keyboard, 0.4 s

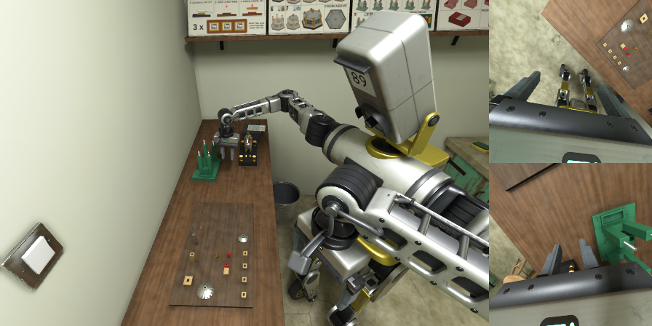R -98 654 910, -2 100 -4, -98 -2 20, 34. L 129 430 221, 0 100 0, -47 0 88, 110. Base. Camera 809, -2 61 80, 100 3 0

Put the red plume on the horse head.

R> a11 f13 s94 k4 e3 j1
